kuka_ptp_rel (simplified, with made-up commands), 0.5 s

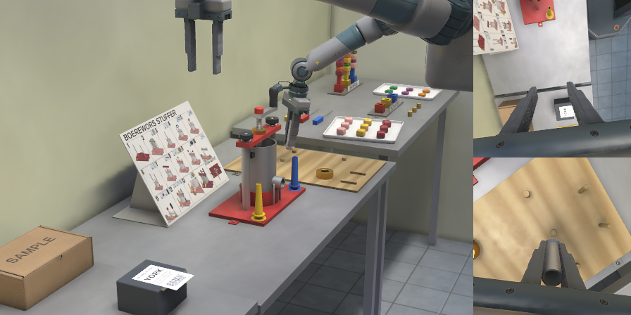R joints 69 45 -103 68 -95 51 -19, 680 -407 71, 12 6 -99, 71 -70 5, 23. L joints 120 54 -115 99 -73 87 -51, 598 369 493, 0 0 -100, -100 3 0, 57. Torso joints 885. Camera -261 1982 884, 41 -85 -32, -90 -43 0

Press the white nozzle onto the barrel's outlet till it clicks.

R: PTP_REL {A1 -2.93, A2 7.44, A3 0.05, A4 14.96, A5 -0.65, A6 -12.82, A7 -11.61}
R: GRIP(0.2)
L: PTP_REL {A1 -0.09, A2 -0.11, A3 0.00, A4 -0.20, A5 0.02, A6 -0.01, A7 -0.10}
